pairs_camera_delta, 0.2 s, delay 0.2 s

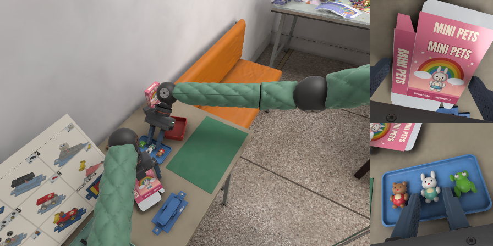R -126 80 928, -29 94 19, -87 -34 37, 31. L -144 215 809, 17 76 63, 82 -46 33, 110. Base. Camera 764, -7 -66 -75

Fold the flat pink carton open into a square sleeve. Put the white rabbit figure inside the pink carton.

R: position x=+0 y=+0 z=+0 rotation rx=+0.0 ry=+0.1 rz=-0.1 grip=-6 | L: position x=+0 y=+0 z=+0 rotation rx=+0.2 ry=-0.2 rz=+0.2 grip=-6 | base forward=+0 left=+0 turn_left=+0.0
